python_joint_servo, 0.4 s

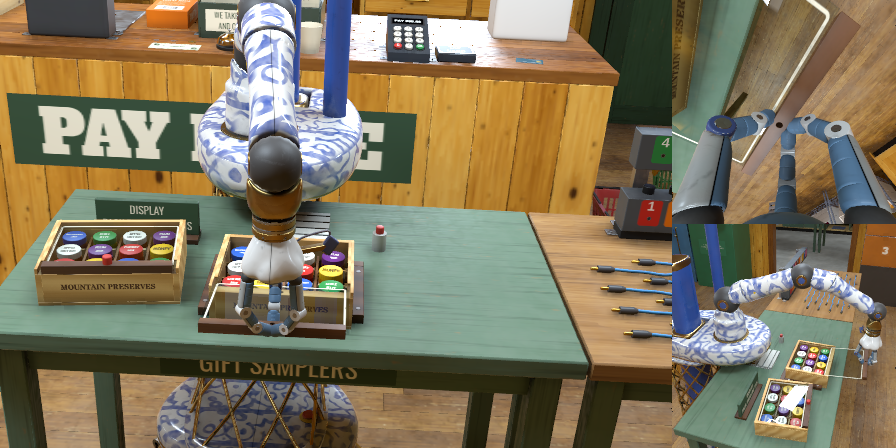R joints -8 62 0 58 -1 59 9, 672 82 96, 2 0 -100, 100 -1 2, 11, tips 0 -19 145, 6 9 141, -5 9 141. Torso joints 591. Base. Camera 1708 170 760, -90 0 -43, -2 100 4
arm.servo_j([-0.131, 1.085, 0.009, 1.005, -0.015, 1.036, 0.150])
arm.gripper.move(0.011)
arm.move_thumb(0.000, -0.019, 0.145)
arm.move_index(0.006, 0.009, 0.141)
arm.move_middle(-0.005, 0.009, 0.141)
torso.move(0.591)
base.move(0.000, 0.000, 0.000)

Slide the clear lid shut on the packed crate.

arm.servo_j([-0.131, 1.067, 0.013, 1.078, -0.010, 1.034, 0.151])
arm.gripper.move(0.000)
arm.move_thumb(0.000, 0.006, 0.131)
arm.move_index(-0.012, -0.007, 0.126)
arm.move_middle(0.012, -0.008, 0.125)
